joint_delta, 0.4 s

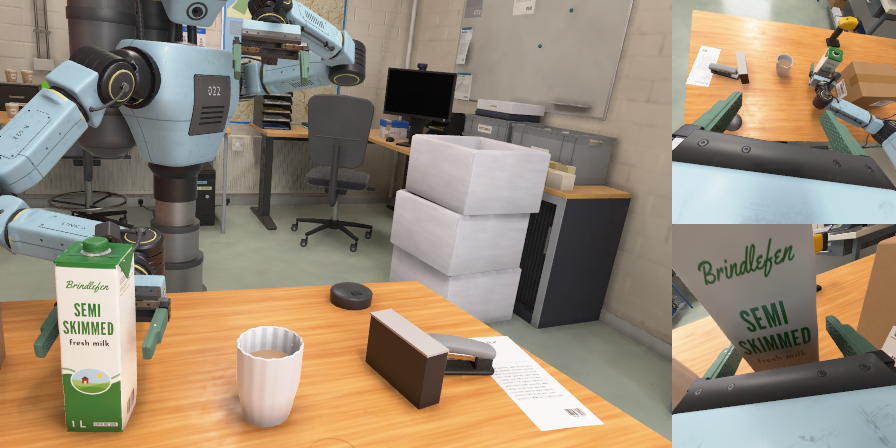R joints -14 51 -2 107 -32 -76 -88, 388 -613 106, 47 -86 -19, -88 -47 -1, 110. L joints 101 6 -68 111 -110 75 52, 351 -165 430, 42 -64 -64, -84 -54 0, 110. Torso joints 276. Camera 834 -1014 445, -35 89 -29, 92 38 9

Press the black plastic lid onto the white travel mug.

R472493502608491416464500
